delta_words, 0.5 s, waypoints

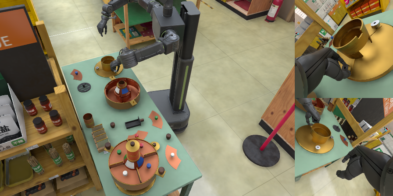R -350 997 1632, 0 100 0, -55 0 -84, 17, tips 13 19 104, 13 60 106, 6 36 62, -8 33 56, -18 33 50. L -241 1137 1337, -2 100 -2, 100 2 0, 10, tips 14 -24 104, 13 -55 105, 6 -37 60, -8 -33 55, -18 -32 49. Base. Camera 1170, 1 74 68, 100 -1 0

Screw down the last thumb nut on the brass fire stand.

R right 0 tipaway 0t500500500i500500500m500500500l500500500 L right 0 tipaway 0 close 10t494487497i505512497m500500500r500500500l500500500 B500500500
